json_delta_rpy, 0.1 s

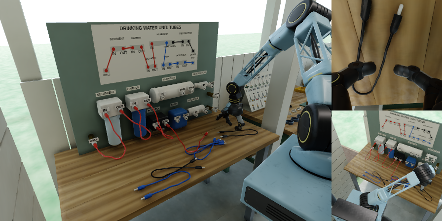R 573 -413 36, -2 -8 -100, 96 -28 0, 32, tips 0 -33 162, 30 124 157, 0 23 160, -30 125 157. Base. Camera 8 627 636, 71 -58 -39, -64 -76 -3

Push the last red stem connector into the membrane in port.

{"arm": {"position": {"x": -7.9, "y": 1.6, "z": 4.7}, "grip": 0.17, "thumb": {"thumb_x": 0.0, "thumb_y": 1.0, "thumb_z": -0.1}}}
